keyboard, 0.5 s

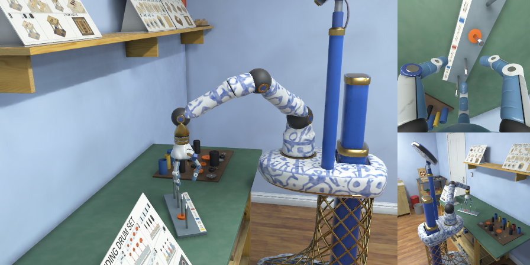R -77 614 1457, 0 100 -1, -100 0 -5, 65, tips 0 -40 146, 35 20 147, -35 20 147. Base. Camera 772, -1 28 96, 100 3 0

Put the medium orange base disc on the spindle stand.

> d14 r6 w115 e12
